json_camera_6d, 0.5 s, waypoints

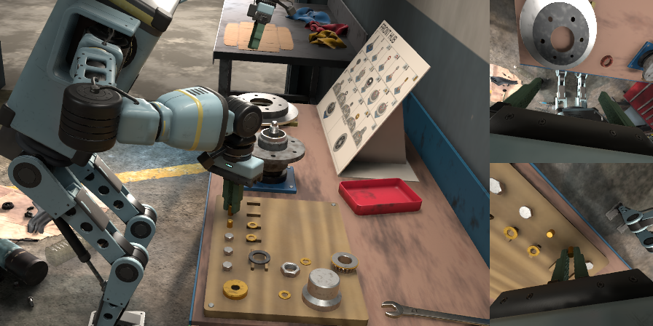R -28 92 1228, -9 89 45, -83 -31 46, 10. L 26 -360 1722, -29 94 17, 8 20 -98, 110. Base. Camera 654, 7 -89 -45
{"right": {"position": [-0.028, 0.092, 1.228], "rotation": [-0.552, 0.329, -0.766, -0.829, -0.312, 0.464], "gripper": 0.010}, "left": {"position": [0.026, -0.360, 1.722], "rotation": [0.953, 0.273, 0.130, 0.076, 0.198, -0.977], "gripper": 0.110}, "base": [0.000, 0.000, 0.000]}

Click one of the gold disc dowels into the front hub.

{"right": {"position": [-0.026, 0.081, 1.223], "rotation": [-0.556, 0.334, -0.761, -0.828, -0.306, 0.470], "gripper": 0.000}, "left": {"position": [0.025, -0.360, 1.723], "rotation": [0.954, 0.271, 0.128, 0.074, 0.201, -0.977], "gripper": 0.110}, "base": [0.000, 0.000, 0.000]}
